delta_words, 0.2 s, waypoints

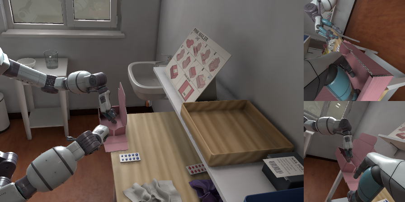R -189 903 1052, 1 92 39, 34 -37 87, 25, tips 21 26 153, 22 89 155, 9 54 93. L -155 939 1335, 53 84 15, -10 -12 99, 24, tips 21 -28 153, 22 -91 155, 9 -54 93. Base. Camera 1746, 4 51 86, 100 -8 0

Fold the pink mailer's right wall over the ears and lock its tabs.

R left 9 down 23 near 33 tipaway 9 cw 13 tipleft 2 close 7t500507499i501492498m500500498 L right 1 down 14 away 3 tipaway 2 tipleft 1 open 2t500500500i501497500m500500500 B500500500
